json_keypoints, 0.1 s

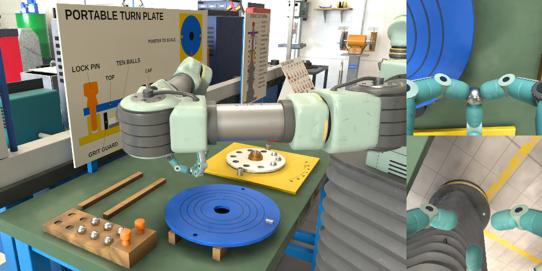R 342 -314 169, 0 0 -100, -83 -56 0, 40, tips 0 -28 133, 24 14 133, -24 13 133. L 410 360 62, 0 0 -100, 55 83 0, 14, tips 0 16 132, 13 -7 132, -12 -7 132. Base. Camera -299 743 424, 82 -48 -31, -50 -87 1
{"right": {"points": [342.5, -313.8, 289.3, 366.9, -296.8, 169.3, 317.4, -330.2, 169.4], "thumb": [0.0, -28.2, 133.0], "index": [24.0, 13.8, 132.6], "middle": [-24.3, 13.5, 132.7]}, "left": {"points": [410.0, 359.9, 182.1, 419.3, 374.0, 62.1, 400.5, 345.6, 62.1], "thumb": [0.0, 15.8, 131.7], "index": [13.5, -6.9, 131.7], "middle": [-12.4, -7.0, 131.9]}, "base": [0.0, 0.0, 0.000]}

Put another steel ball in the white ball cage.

{"right": {"points": [342.5, -313.9, 289.3, 366.9, -296.8, 169.3, 317.5, -330.2, 169.4], "thumb": [0.0, -28.8, 132.3], "index": [24.2, 14.0, 132.7], "middle": [-24.5, 13.6, 132.8]}, "left": {"points": [415.2, 286.8, 181.8, 420.6, 294.3, 61.7, 409.5, 277.7, 61.9], "thumb": [0.0, 12.2, 129.5], "index": [8.2, -3.5, 127.9], "middle": [-7.4, -3.0, 127.9]}, "base": [0.0, -0.1, 0.000]}
